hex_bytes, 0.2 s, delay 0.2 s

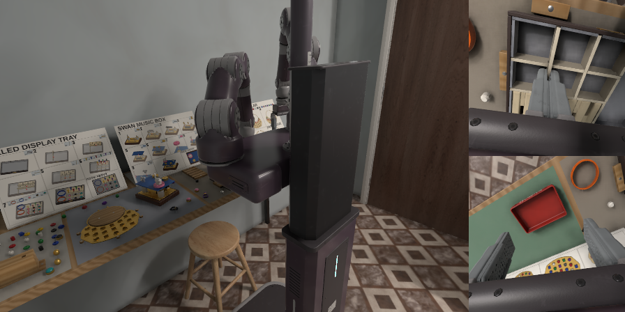R 222 320 1161, 0 100 1, -93 0 -36, 94. L 32 465 1036, -1 100 0, -78 -1 -63, 3. Base. Camera 497, -3 36 93, 100 7 0

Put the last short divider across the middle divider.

800800800800800800000800802807800800800FFF800800800
